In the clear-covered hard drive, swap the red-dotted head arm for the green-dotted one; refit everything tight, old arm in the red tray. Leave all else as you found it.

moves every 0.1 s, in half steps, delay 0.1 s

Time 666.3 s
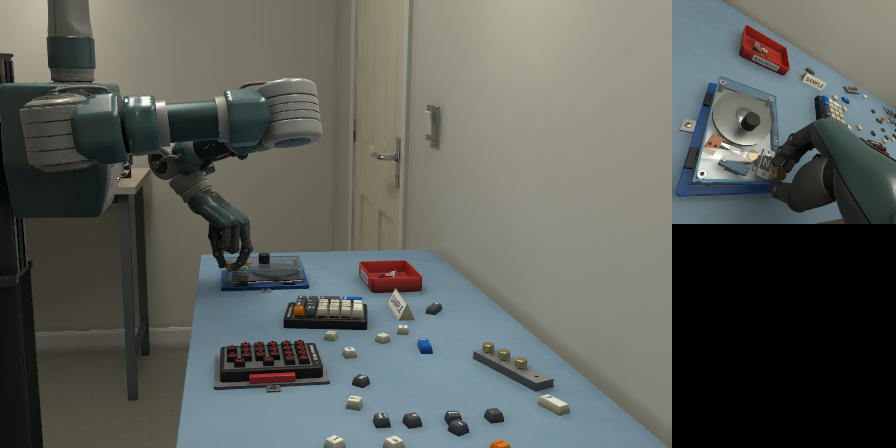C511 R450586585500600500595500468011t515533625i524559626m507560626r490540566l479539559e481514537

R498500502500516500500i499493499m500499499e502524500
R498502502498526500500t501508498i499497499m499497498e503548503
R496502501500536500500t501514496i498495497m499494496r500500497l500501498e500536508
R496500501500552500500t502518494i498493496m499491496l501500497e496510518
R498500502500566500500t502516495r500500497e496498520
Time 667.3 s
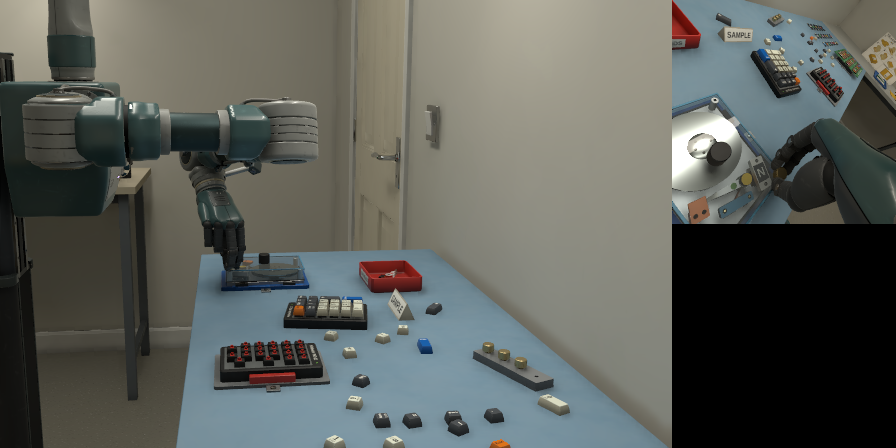C511 R450586585500600500540500408007t513535624i524556625m506559625r490540561l479539555e480521542

R498500502500570500500t504514496m500490496r500501497l500501498
R498500502500570500500e507500477
R498500502502572500500l500501499e507466479
R498500502502572498500t506514495r500501499l500501499
R497500503500568498500
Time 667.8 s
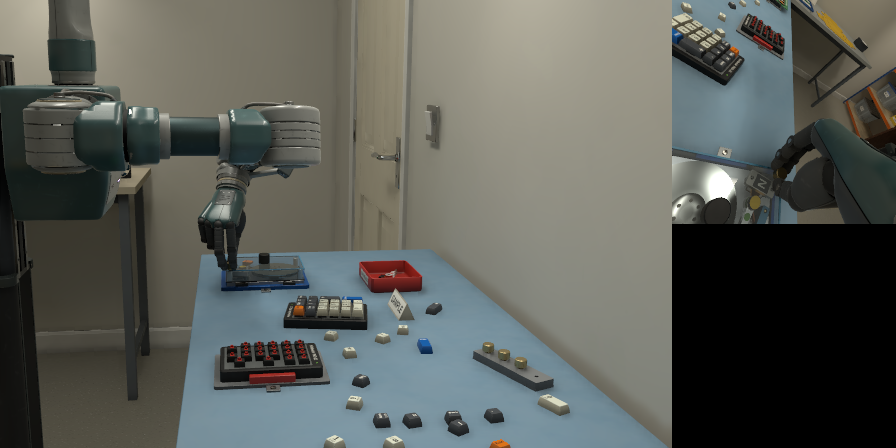C511 R450586585500600500475499403007t512535624i524555625m507559626r490541557l479540552e481521537

R497500503500552500500
R497500503502534500500t508514496m498489495r499501499l500501499
R495500503502526500500
R497500503500490500500
hold
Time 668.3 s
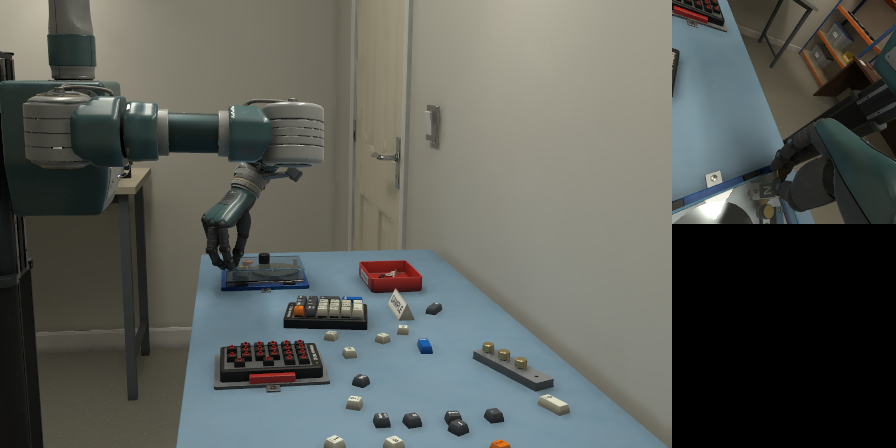C511 R451586585500600499436499423006t513536624i524554625m506559626r490542556l478542551e482521531

hold
hold
hold
R498500502500500500500
hold
hold
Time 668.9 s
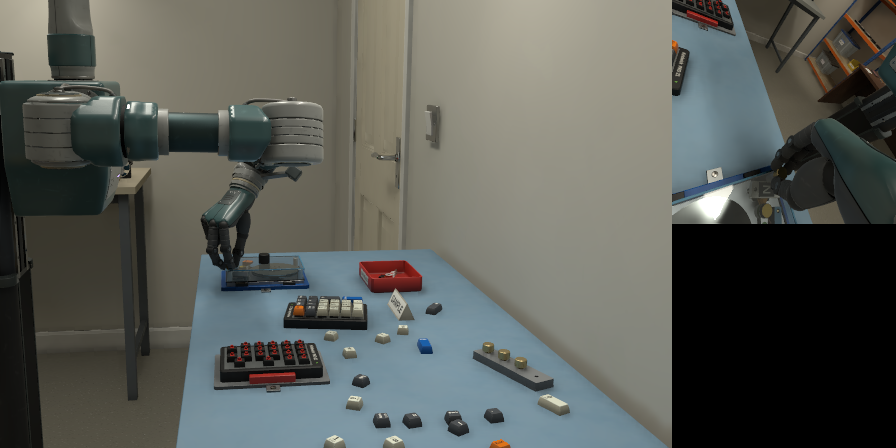C511 R450586585500600499442499419006t514536624i524555625m505559626r490542556l478542551e482521532

hold
R498500502500500500500
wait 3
Rt503509497i499495498m500492496r500501500
Rt501503499i500499499m500498499r500501500
Rt500499500i500501500m500501500r500499500
Rt500499500i500502500m500501500r500499500
Rt500498500i500502500m500502500
Rt500497500i500502500m500502500
Rt501493500i500508500m500506500r500500502l500499501
Rt501492500i500510500m500505499r500500504l500499503
